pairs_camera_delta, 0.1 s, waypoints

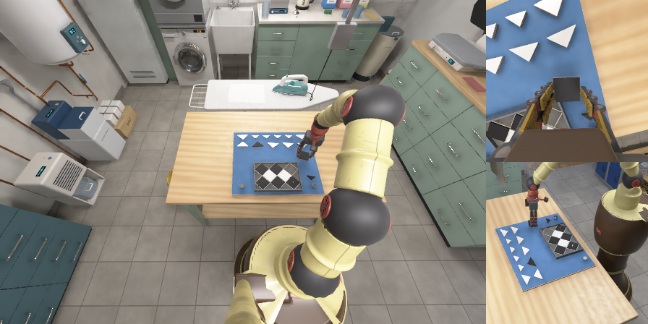R 369 -48 1013, 0 51 86, 96 24 -15, 57. Base. Camera 1809, 0 -51 -86

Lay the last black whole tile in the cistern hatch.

position x=-74 y=+60 z=-28 rotation rx=-0.1 ry=+12.4 rz=+21.1 grip=-5 | base forward=+0 left=+0 turn_left=+0.0
